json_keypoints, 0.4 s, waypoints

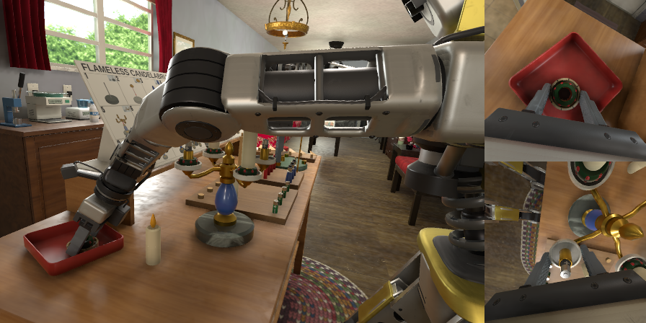R 371 -87 190, 0 0 -100, 87 49 0, 57. L 662 186 20, 47 17 -87, 33 -94 0, 55. Base. Camera 186 566 340, 34 -91 -24, -93 -36 7
{"right": {"points": [371.2, -87.4, 309.8, 337.5, -106.4, 189.8, 404.7, -68.6, 189.7]}, "left": {"points": [605.2, 166.4, 124.3, 674.1, 150.7, 20.3, 649.0, 221.9, 20.2]}, "base": [0.0, 0.0, 0.000]}

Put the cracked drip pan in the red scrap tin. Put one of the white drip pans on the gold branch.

{"right": {"points": [371.1, -87.4, 307.2, 342.0, -104.1, 187.2, 400.2, -70.7, 187.2]}, "left": {"points": [605.5, 165.9, 124.7, 672.8, 155.5, 20.6, 650.4, 217.1, 20.6]}, "base": [0.1, 0.0, 0.000]}
